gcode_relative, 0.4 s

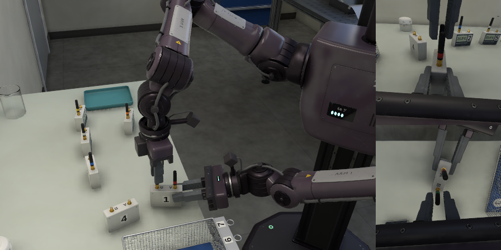R 456 -377 99, 0 0 -100, 64 77 0, 18. L 431 -335 39, 49 -85 -21, -87 -50 0, 25. Camera 1002 8 692, -73 -40 -56, -49 87 1

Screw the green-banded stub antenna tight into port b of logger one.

T1 G91 G1 X0.4 Y-0.3 Z0.0 A0.2 B0.1 C31.3 S18.3
T2 G91 G1 X0.0 Y0.0 Z0.0 A0.0 B0.0 C0.0 S0.3
